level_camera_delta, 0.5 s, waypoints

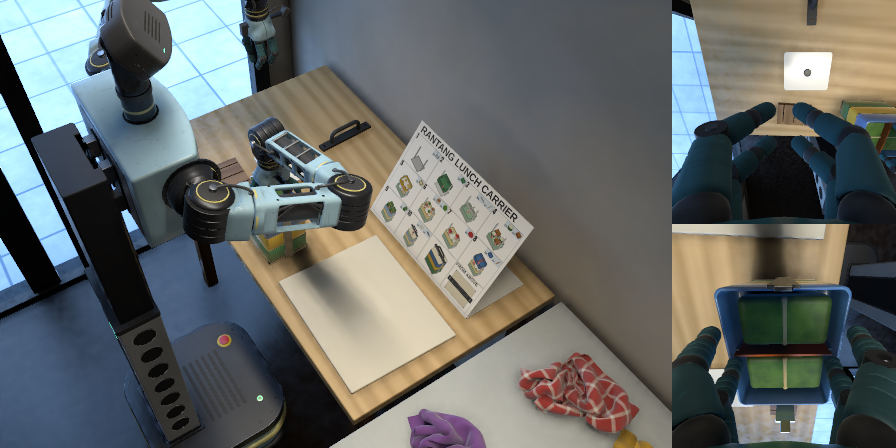R -155 1337 1153, 0 100 0, -83 0 -55, 112, tips 19 -65 131, 19 65 131, -19 50 136, -19 -51 136. L -194 1166 1493, 0 100 0, 56 0 -83, 14, tips 19 15 131, 19 -15 131, -19 -15 131, -19 15 131. Base. Camera 2312, 0 78 63, 100 0 0

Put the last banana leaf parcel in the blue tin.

R500500500500500500478t500513499i500487499m500504495r500496495 L500500500500500500500t500500500i500500500m500500500r500500500 B500500500
